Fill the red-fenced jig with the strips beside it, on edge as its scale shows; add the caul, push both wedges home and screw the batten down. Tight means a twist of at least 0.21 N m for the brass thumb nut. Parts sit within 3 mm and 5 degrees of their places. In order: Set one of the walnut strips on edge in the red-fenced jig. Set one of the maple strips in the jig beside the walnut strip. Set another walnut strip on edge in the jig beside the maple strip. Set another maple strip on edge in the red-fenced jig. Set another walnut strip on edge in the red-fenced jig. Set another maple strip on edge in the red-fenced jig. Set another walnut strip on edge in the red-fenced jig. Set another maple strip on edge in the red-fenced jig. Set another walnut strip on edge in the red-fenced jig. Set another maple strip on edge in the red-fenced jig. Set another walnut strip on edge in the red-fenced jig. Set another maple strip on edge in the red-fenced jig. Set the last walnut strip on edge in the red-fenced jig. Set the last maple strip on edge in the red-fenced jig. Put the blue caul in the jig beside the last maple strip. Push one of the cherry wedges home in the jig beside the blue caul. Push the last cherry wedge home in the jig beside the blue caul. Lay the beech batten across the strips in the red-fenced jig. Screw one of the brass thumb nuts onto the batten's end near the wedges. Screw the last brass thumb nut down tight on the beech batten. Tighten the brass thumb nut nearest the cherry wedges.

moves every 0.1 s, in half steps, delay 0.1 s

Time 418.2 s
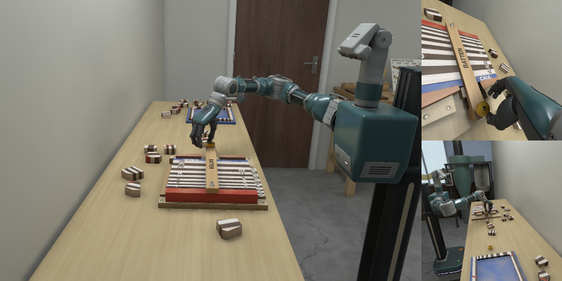C519 R500606554499600499422499437040t507521623i524576625m506576626r490540566l479539560e577566625

Rt505497501
Rt503502500
Rt502504500
Rt501504500
R502498494t501504500
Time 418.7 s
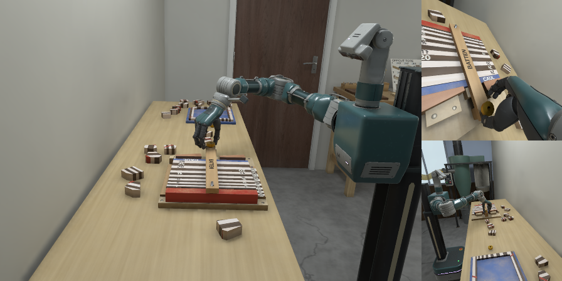C519 R501606553500600500422499437046t514515624i524576625m506576626r490540566l479539560e578566626

R503500480e490494492
R501500465t501504500e483488488
R488500460t502507500
R472500465t503510499
R460500482t500514499
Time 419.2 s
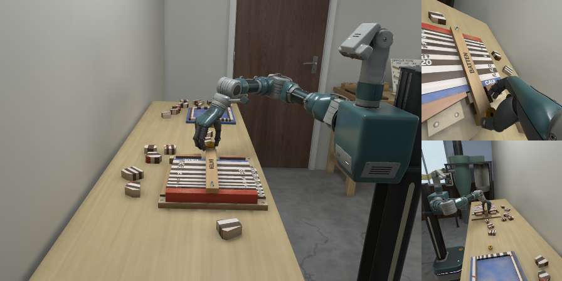C519 R500606547500600500422500437051t518509625i524576625m506576626r490540566l479539560e572564622

R458500505t495514499
R471500528t493508499
R493500540t494502499
R516498535t498496500
R531496525t500493501
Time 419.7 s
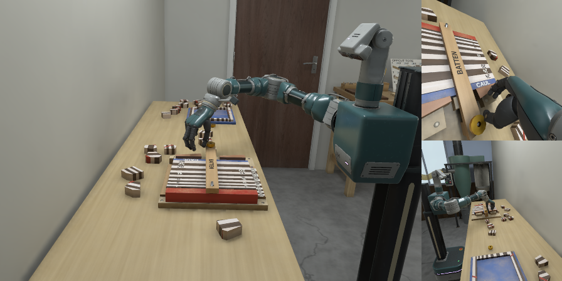C519 R493606551500600500422500437035t515525624i524576625m506576626r490540566l479539560e571565621

R540498507t501491502
R542500489t503490501
R531500470t505493501
R512498458t507497500e485488489
R489498456t506502500
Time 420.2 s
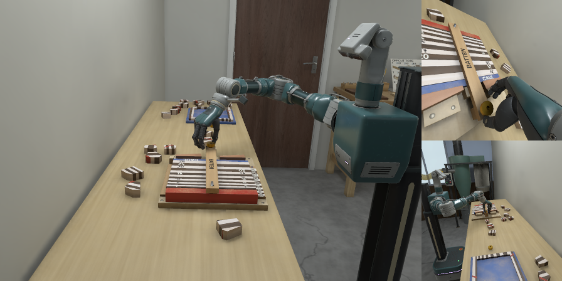C519 R501606551500600499422499437049t513512625i524576625m506576626r490540566l479539560e576565624

R472498465t504506500
R462500483t501510500
R459500503t496513500
R463500517t494511500
R473500525t492505499
